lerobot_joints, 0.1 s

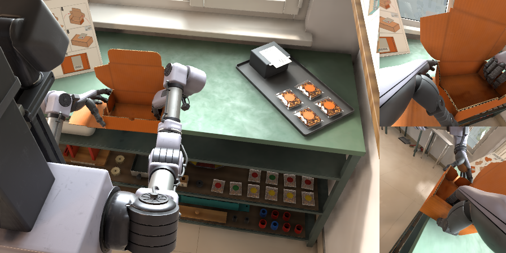R joints 49 -7 61 33 -103 -75, 625 -103 824, 1 0 -100, 1 100 0, 3, tips 15 37 122, 21 55 125, 5 56 123, -12 58 120, -31 61 109. L joints 25 -3 93 32 -75 21, 623 105 835, 0 -71 -70, -100 -2 2, 96, tips 12 18 120, 30 -138 103, 5 -136 114, -16 -109 119, -41 -110 98. Torso joints 357. Base. Camera -281 -364 1866, 64 12 -76, 16 -99 -2
{"right_j1.pos": 49.0, "right_j2.pos": -7.2, "right_j3.pos": 60.6, "right_j4.pos": 33.0, "right_j5.pos": -102.7, "right_j6.pos": -75.1, "right_grip.pos": 3, "right_thumb_x.pos": 15.1, "right_thumb_y.pos": 37.4, "right_thumb_z.pos": 122.3, "right_index_x.pos": 21.1, "right_index_y.pos": 54.8, "right_index_z.pos": 124.7, "right_middle_x.pos": 5.0, "right_middle_y.pos": 56.0, "right_middle_z.pos": 123.5, "right_ring_x.pos": -11.7, "right_ring_y.pos": 57.5, "right_ring_z.pos": 120.2, "right_little_x.pos": -31.1, "right_little_y.pos": 61.3, "right_little_z.pos": 108.6, "left_j1.pos": 24.7, "left_j2.pos": -3.3, "left_j3.pos": 92.7, "left_j4.pos": 32.1, "left_j5.pos": -74.6, "left_j6.pos": 21.5, "left_grip.pos": 100, "left_thumb_x.pos": 12.1, "left_thumb_y.pos": 17.7, "left_thumb_z.pos": 120.1, "left_index_x.pos": 29.6, "left_index_y.pos": -138.0, "left_index_z.pos": 103.3, "left_middle_x.pos": 5.0, "left_middle_y.pos": -135.5, "left_middle_z.pos": 113.7, "left_ring_x.pos": -16.4, "left_ring_y.pos": -108.5, "left_ring_z.pos": 119.4, "left_little_x.pos": -41.5, "left_little_y.pos": -109.9, "left_little_z.pos": 97.8, "t1.pos": 356.8, "forward.pos": 0.0, "left.pos": 0.0, "turn_left.pos": 0.0}

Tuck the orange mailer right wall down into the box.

{"right_j1.pos": 47.7, "right_j2.pos": -7.2, "right_j3.pos": 59.6, "right_j4.pos": 32.6, "right_j5.pos": -101.5, "right_j6.pos": -75.8, "right_grip.pos": 0, "right_thumb_x.pos": 19.7, "right_thumb_y.pos": 69.0, "right_thumb_z.pos": 106.2, "right_index_x.pos": 19.1, "right_index_y.pos": 35.8, "right_index_z.pos": 115.8, "right_middle_x.pos": 5.0, "right_middle_y.pos": 47.6, "right_middle_z.pos": 120.2, "right_ring_x.pos": -11.8, "right_ring_y.pos": 55.8, "right_ring_z.pos": 119.7, "right_little_x.pos": -31.3, "right_little_y.pos": 60.6, "right_little_z.pos": 108.6, "left_j1.pos": 24.5, "left_j2.pos": -1.3, "left_j3.pos": 93.4, "left_j4.pos": 33.5, "left_j5.pos": -74.2, "left_j6.pos": 22.2, "left_grip.pos": 100, "left_thumb_x.pos": 13.1, "left_thumb_y.pos": 23.5, "left_thumb_z.pos": 115.1, "left_index_x.pos": 29.6, "left_index_y.pos": -138.6, "left_index_z.pos": 102.8, "left_middle_x.pos": 5.0, "left_middle_y.pos": -137.1, "left_middle_z.pos": 109.7, "left_ring_x.pos": -17.4, "left_ring_y.pos": -117.3, "left_ring_z.pos": 114.8, "left_little_x.pos": -42.0, "left_little_y.pos": -113.5, "left_little_z.pos": 94.2, "t1.pos": 355.8, "forward.pos": -0.1, "left.pos": 0.1, "turn_left.pos": 0.0}
